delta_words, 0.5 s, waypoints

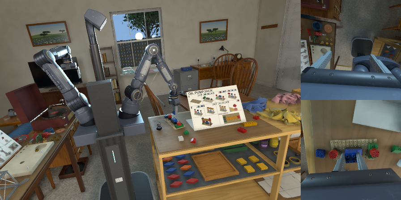R 146 553 1233, 1 100 0, 39 0 -92, 30. L -685 198 1345, 0 100 0, 98 0 21, 110. Base. Camera 661, -4 33 94, 99 11 0

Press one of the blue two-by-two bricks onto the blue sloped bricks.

R left 13 down 14 near 17 cw 3 close 30 L right 0 tipaway 0 B500500500
